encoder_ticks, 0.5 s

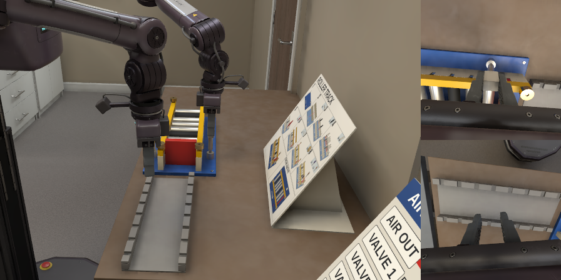R joints 110 62 -123 110 -73 3 124, 436 -311 142, 0 0 -100, -20 98 0, 31. L joints 93 0 -118 56 -68 17 -31, 571 15 95, 0 0 -100, 0 -100 0, 23. Torso joints 832. Base. Camera 565 -1103 573, 0 91 -42, 100 1 3
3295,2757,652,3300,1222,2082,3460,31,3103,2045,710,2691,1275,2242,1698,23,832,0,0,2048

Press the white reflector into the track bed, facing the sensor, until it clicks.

3295,2757,652,3300,1222,2082,3460,31,3093,2043,706,2685,1282,2239,1696,0,832,0,0,2048
